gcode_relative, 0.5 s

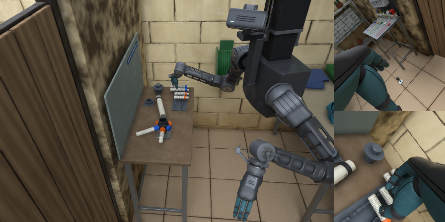R 367 -614 967, -8 4 -100, 18 -98 -6, 34, tips 15 23 124, 21 71 126, 4 71 126, -12 71 122. L 345 529 1163, 5 1 -100, -60 -80 -3, 96, tips 15 12 123, 21 -106 124, 4 -106 125, -13 -107 122. Base. Camera 679 1019 2054, -11 -77 -62, -98 18 -4

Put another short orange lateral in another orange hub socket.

T1 G91 G1 X-18.7 Y-27.3 Z-59.2 A-1.9 B-4.1 C-23.5 S33.7
